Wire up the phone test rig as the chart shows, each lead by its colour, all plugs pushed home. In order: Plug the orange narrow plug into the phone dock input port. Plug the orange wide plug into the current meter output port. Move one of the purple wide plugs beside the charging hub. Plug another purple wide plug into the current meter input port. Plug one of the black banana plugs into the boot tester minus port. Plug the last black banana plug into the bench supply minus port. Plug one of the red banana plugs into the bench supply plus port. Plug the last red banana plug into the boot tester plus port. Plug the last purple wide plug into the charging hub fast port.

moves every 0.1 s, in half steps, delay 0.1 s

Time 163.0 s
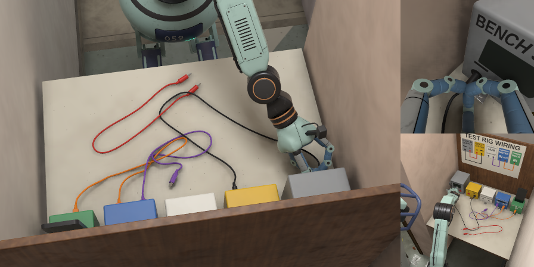C564 R561825382553561441416528453000t500491633i504502630m493507634e495735481

Ri481489479
Rt500521482i480488479m525483471
hold
Rt500516486i485491484m520485477
R500500500t500502494i499499495m505494490
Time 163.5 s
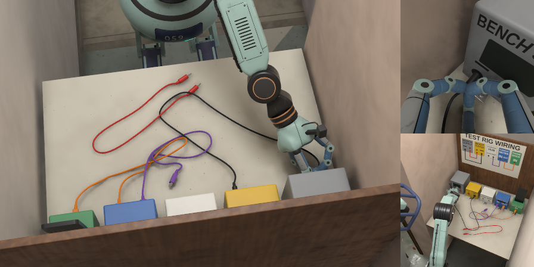C564 R561825382553561441416528453000t500491634i504503630m493507635e495735481

Rt500489498i513507501m491502497
R498500502t500487500i515508503m488504499
R495496507t500486501i513508504
R494492509t500493501
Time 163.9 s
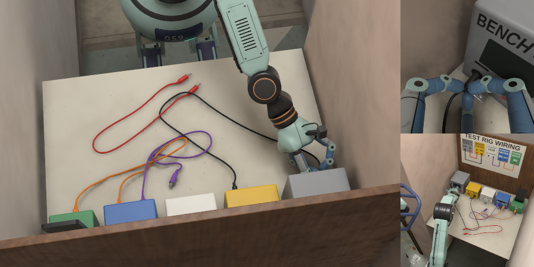C564 R561825383553561441416528453020t500480632i515508631m485509632e495734481

R491488516t500499500
R486482523
R479476530
R477476532t500501500
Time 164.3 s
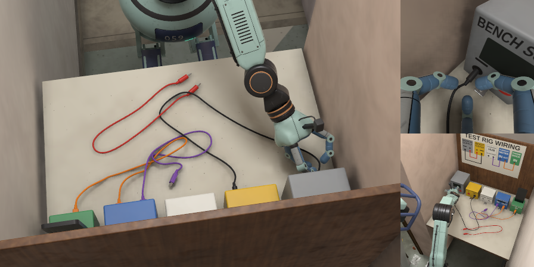C564 R558822387553561441416528453028t500477633i519511633m481511633e492730486

R484484523
R494496509
hold
hold
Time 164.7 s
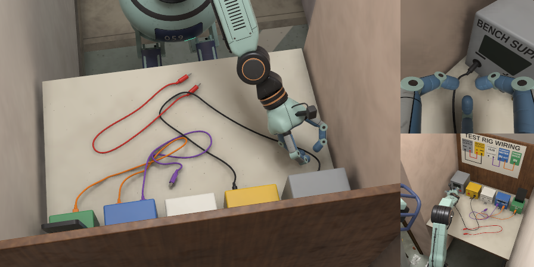C564 R556819390553561441416528453028t500478633i519511633m481511633e490728489

R486492513506494501500
R472484525513490502500
R460482536517490505500
R436486552524486508500
